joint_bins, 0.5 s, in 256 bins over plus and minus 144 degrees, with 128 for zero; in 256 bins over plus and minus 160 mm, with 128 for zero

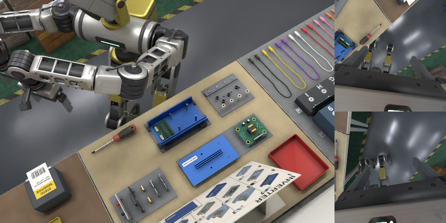R joints 94 65 -64 120 -72 114 -121, 338 -272 234, 0 0 -100, 0 -100 0, 110. L joints 117 -1 -83 70 -66 104 -104, 397 -68 308, 0 0 -100, 0 -100 0, 110. Torso joints 346. Base. Camera 699 504 1155, -41 -22 -89, -35 93 -7

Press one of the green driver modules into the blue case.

128 128 128 128 128 128 128 255 128 128 128 128 128 128 128 255 128 129 128 137
